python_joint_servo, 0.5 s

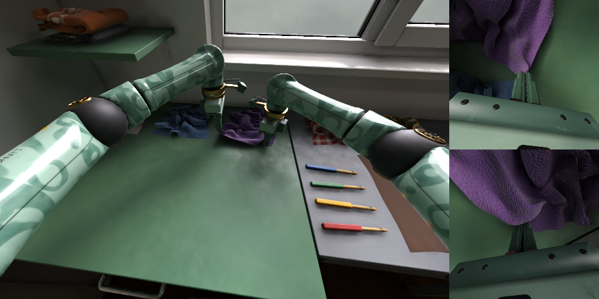R joints 95 15 -79 60 111 -111 17, 658 -116 775, 1 -1 -100, 89 -46 1, 2. L joints 100 8 -75 53 117 -114 -9, 666 65 833, 0 -9 -100, -100 0 0, 2. Torso joints 170. Base. Head 5 48. Camera 226 7 1199, 67 6 -74, 9 -100 0
right.servo_j([1.655, 0.256, -1.372, 1.045, 1.932, -1.936, 0.300])
right.gripper.move(0.002)
left.servo_j([1.743, 0.144, -1.305, 0.923, 2.046, -1.990, -0.165])
left.gripper.move(0.002)
torso.move(0.170)
base.move(0.000, 0.000, 0.000)
head.move(0.086, 0.836)

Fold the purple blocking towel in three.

right.servo_j([1.744, 0.320, -1.334, 1.160, 2.084, -2.077, 0.229])
right.gripper.move(0.000)
left.servo_j([1.798, 0.199, -1.325, 1.042, 2.142, -2.084, -0.043])
left.gripper.move(0.000)
